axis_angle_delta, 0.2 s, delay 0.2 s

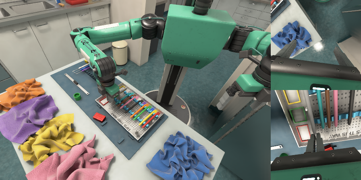R 485 -363 57, 0 0 -100, 51 86 0, 4. L 541 128 251, -1 0 -100, -25 97 1, 110. Base. Camera 883 -165 598, -67 -12 -73, -22 97 5

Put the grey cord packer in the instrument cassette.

right position: 0.4 0.5 -0.5; rotation: 0.67 -0.71 0.22 0.3; gripper: 0.5
left position: -0.1 0.0 0.1
base: 0.0 0.0 0.0
